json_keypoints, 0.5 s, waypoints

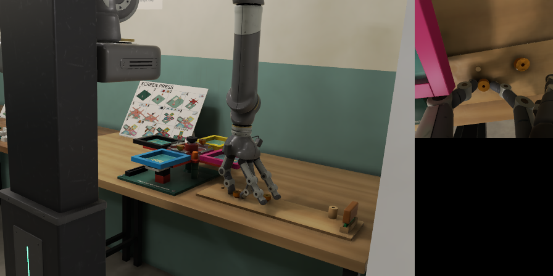R 435 -157 832, 0 0 -100, -17 -99 0, 25, tips 0 -25 176, 30 124 157, 0 23 178, -30 123 159. Base. Camera -595 -775 1267, 79 57 -22, 59 -80 5
{"arm": {"points": [434.5, -156.6, 952.2, 438.5, -134.7, 832.2, 430.9, -178.9, 832.3], "thumb": [0.0, -25.3, 175.8], "index": [30.3, 124.4, 157.1], "middle": [0.0, 22.9, 178.0], "ring": [-30.3, 122.6, 159.0]}, "base": [0.0, 0.0, 0.000]}

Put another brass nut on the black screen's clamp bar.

{"arm": {"points": [434.6, -156.7, 952.3, 436.9, -144.4, 832.3, 432.6, -169.4, 832.3], "thumb": [0.0, -14.6, 172.3], "index": [30.3, 117.4, 163.0], "middle": [0.0, 5.7, 171.7], "ring": [-30.3, 118.0, 162.5]}}
